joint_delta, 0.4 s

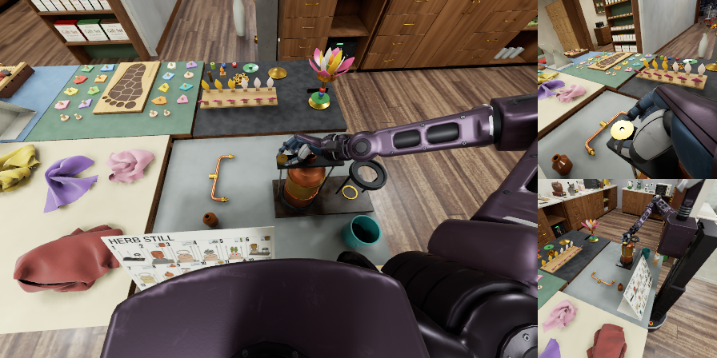R joints 111 57 -145 127 121 7 22, 399 -68 298, -22 73 -65, 96 29 0, 11, tips 9 24 103, 13 58 106, 5 38 53, -9 36 47, -18 36 43. Torso joints 770. Base. Camera 115 -6 712, 47 -3 -88, -7 -100 0

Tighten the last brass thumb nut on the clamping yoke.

R503496493500507508496499t500499500i500501500m500500500r500500500l500500500 B500500500
